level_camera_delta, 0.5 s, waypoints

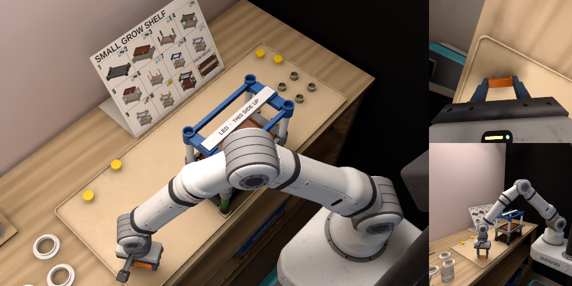R -186 1261 446, 0 100 0, -98 0 21, 52. Base. Camera 1286, 0 83 55, 100 0 0

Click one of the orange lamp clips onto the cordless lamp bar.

R500488501500500500486
